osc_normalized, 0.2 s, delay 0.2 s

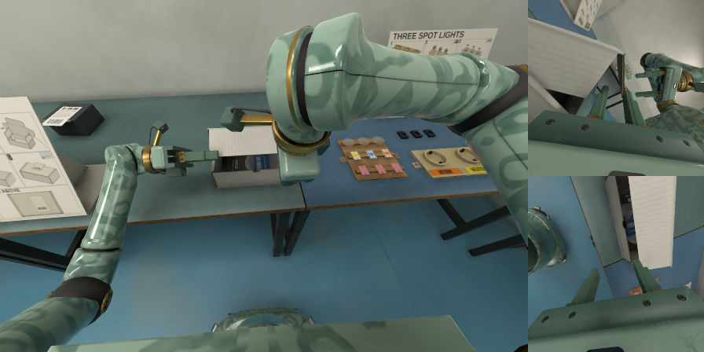R 410 -60 202, 37 -1 -93, 93 1 37, 60. L 490 95 151, 1 -100 2, -65 1 76, 27. Base. Camera 181 -4 469, 60 -4 -80, -6 -100 0

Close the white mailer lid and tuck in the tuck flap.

[0.000, 0.000, 0.000, 0.000, 0.000, 0.000, -0.10, -0.012, 0.020, 0.064, 0.010, 0.189, 0.006, -0.16, 0.000, 0.000, 0.000]
